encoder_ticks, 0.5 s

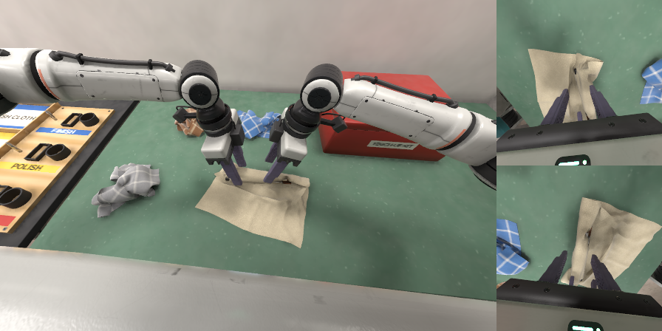R joints 77 28 -79 103 83 -83 -15, 432 -25 855, 1 24 -97, -100 2 -1, 60. L joints 95 34 -101 109 96 -69 -20, 411 59 856, -2 -22 -98, 100 -7 0, 52. Torso joints 310. Base. Head 6 54. Camera 142 7 1269, 58 6 -81, 10 -99 0
2923,2365,1145,3223,2993,1102,1875,60,3131,2433,900,3289,3140,1263,1818,52,310,0,0,2048,2114,2667

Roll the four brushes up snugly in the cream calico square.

2929,2320,1143,3193,2989,1099,1890,63,3169,2525,872,3409,3135,1222,1751,38,310,0,0,2048,2114,2667
